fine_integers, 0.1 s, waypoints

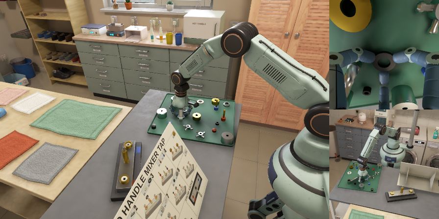R 547 -206 4, 1 0 -100, 68 74 0, 34, tips 0 -26 132, 22 13 132, -21 13 132. Base. Camera 262 685 738, 32 -75 -59, -93 -36 -5
54688,-20611,393,11404,29206,36,3435,0,-2564,13199,2177,1250,13198,-2138,1253,13215,0,0,0

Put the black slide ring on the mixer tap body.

54636,-20477,1766,11363,29225,129,1832,0,-1764,12799,1077,650,12498,-1038,653,12515,18,41,1
